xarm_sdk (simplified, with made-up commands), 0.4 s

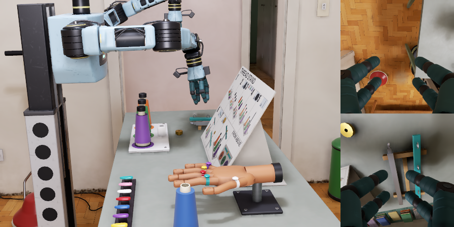R 487 43 116, 18 -6 -98, 30 95 -1, 25, tips 19 -21 131, 19 20 130, -19 20 130, -19 -20 130. L 408 421 310, 0 0 -100, 0 -100 0, 50, tips 19 33 131, 19 -33 131, -19 -33 131, -19 33 131. Base. Camera 307 -1563 510, 3 96 -27, 100 -4 -3
right.set_servo_cartesian([486.7, 43.0, 116.3, -179.6, 11.1, 162.5])
right.set_gripper_position(191)
right.move_thumb(19.0, -21.2, 130.6)
right.move_index(18.6, 20.1, 130.1)
right.move_middle(-18.6, 20.0, 130.3)
right.move_ring(-18.6, -19.6, 130.5)
left.set_servo_cartesian([408.2, 420.7, 310.4, -180.0, 0.1, 0.1])
left.set_gripper_position(380)
left.move_thumb(18.6, 32.8, 130.8)
left.move_index(18.6, -33.4, 131.2)
left.move_middle(-18.6, -33.4, 131.2)
left.move_ring(-18.6, 32.5, 131.0)
base.move(0.0, 0.0, 0.0)

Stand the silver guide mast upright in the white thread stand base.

right.set_servo_cartesian([514.8, 24.5, 71.7, -179.6, 12.3, 170.9])
right.set_gripper_position(220)
right.move_thumb(19.0, -22.2, 130.9)
right.move_index(18.6, 22.8, 130.5)
right.move_middle(-18.6, 22.3, 130.9)
right.move_ring(-18.6, -22.1, 131.1)
left.set_servo_cartesian([408.2, 421.1, 310.2, -180.0, 0.2, 0.1])
left.move_thumb(18.6, 33.0, 130.9)
left.move_ring(-18.6, 32.0, 131.3)
